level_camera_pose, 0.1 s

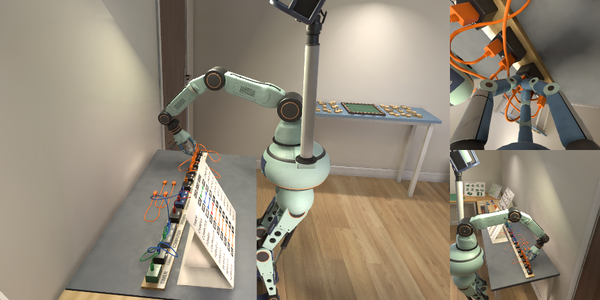R -145 777 1668, 55 84 1, -31 19 93, 4, tips 0 -15 146, 1 0 143, -12 9 146. Base. Camera 843, 2 41 91, 100 -4 0
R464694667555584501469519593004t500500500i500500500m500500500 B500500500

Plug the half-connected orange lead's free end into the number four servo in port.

R464694667555584501469519593000t500514492i488492491m517488489
